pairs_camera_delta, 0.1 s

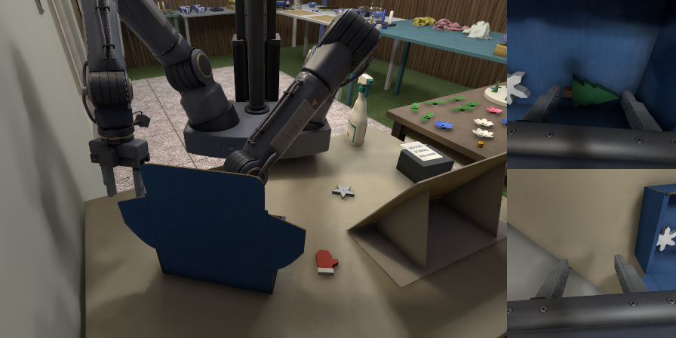R -285 52 690, -2 93 38, 97 10 -20, 61. L -20 211 660, -3 93 38, 97 11 -20, 82. Base. Camera 1186, -2 -83 -55

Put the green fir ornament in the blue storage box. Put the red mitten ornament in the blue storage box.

R: position x=+0 y=+0 z=+0 | L: position x=+1 y=-21 z=-9 | base forward=+0 left=+0 turn_left=+0.0
